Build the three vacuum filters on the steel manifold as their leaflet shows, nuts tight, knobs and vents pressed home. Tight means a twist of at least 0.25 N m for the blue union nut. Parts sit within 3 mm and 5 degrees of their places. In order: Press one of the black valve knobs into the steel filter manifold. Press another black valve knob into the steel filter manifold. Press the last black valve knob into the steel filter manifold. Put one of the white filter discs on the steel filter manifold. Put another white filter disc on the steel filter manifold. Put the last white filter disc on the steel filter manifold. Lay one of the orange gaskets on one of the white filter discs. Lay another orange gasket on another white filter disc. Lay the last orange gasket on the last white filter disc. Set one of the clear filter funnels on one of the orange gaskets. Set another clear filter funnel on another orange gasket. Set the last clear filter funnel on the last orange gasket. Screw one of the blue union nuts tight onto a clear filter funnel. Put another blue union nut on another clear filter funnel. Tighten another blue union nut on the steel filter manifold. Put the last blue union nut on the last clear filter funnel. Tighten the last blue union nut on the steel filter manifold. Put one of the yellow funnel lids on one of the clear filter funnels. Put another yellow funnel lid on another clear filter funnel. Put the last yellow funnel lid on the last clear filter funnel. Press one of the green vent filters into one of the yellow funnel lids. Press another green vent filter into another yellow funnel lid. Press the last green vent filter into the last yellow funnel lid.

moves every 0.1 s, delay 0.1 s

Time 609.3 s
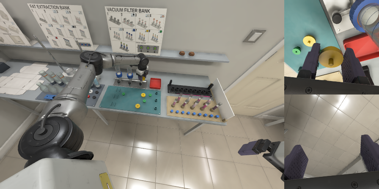C555 R583579246500600500556500417094e599547168 L504640401500600500561499579040e436573359 E555554

L499458525500482500500
L498471534500483500500
L498490541500486500500
L498505535500490501500
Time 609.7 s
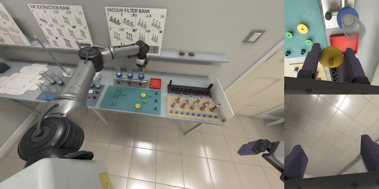C555 R583579246500600500555500417094e599547167 L503625412500600500539499592040e443570359 E555554

L499510519
L499509506
L499505501
hold
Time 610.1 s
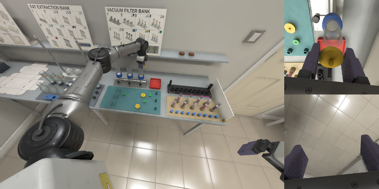C555 R583579246500600500556500417094e599547168 L503628419500600500533500594040e449572359 E555554

hold
hold
L496505502500500499500
L492510504
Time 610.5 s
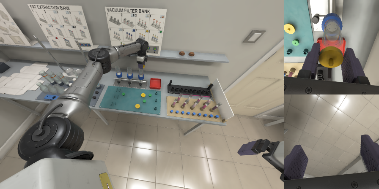C555 R583579246500600500555500417094e599547167 L503628419500600500533500594040e448572359 E555554

L492512503
L497510501
L500508500
L500507500
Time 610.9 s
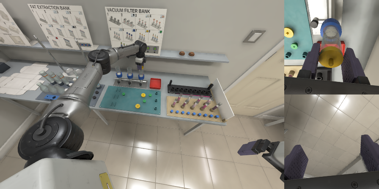C555 R583579246500600500555500417094e599547167 L500633420500600500533500594040e448574359 E555554

L500507500
L500506500
L501504500
L500501500
